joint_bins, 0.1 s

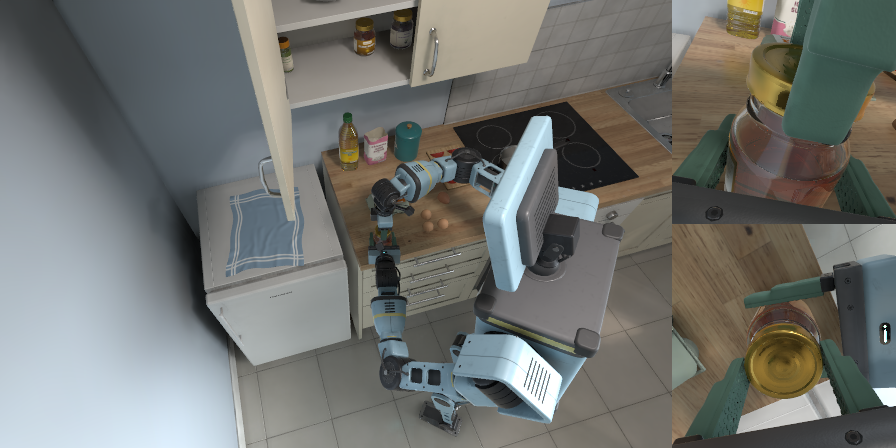R joints 89 30 -78 92 -100 97 -149, 488 -138 105, 0 -1 -100, -51 86 -1, 58. L joints 47 9 -63 85 -143 17 -1, 496 -153 38, 49 -85 -21, -87 -50 0, 69. Torso joints 505. Camera 177 617 1298, 32 -48 -82, -86 -50 -5

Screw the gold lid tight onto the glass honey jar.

127 128 128 128 127 128 142 111 128 128 128 128 128 128 128 136 128
